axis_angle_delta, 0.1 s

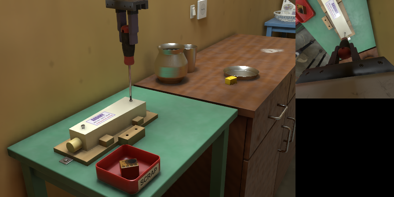R 746 146 1010, -1 -1 -100, 97 -25 -1, 31. Base. Camera 243 770 1179, 54 -75 -39, -82 -57 -3

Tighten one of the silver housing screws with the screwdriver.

position: 0.0 0.0 0.3; rotation: 0.34 -0.37 0.87 0.7; gripper: 2.1
base: 0.0 0.0 0.0
